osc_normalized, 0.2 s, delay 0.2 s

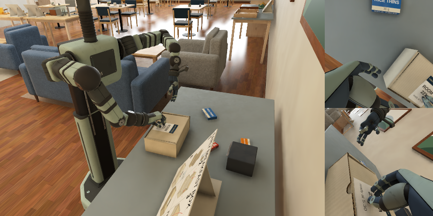R 434 66 99, 15 46 -88, 28 83 48, 7, tips 12 28 105, 20 48 105, 5 48 106, -8 34 56. L 359 251 162, 30 -87 -39, 8 -38 92, 70, tips 12 2 105, 20 -81 105, 5 -80 105, -8 -34 55. Base. Camera 1051 -631 761, -56 65 -52, 77 64 -4

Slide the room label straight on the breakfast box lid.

[0.001, -0.002, 0.000, 0.000, 0.000, 0.000, 0.68, 0.000, 0.000, 0.000, 0.000, 0.000, 0.000, 0.000, 0.000, 0.000, 0.000, 0.000, 0.000, 0.001, 0.026, 0.001, 0.011, -0.044, 0.000, -0.74, 0.000, 0.000, 0.000, 0.000, 0.000, 0.000, 0.000, 0.000, 0.000, 0.000, 0.000, 0.000, 0.000, 0.000, 0.000]
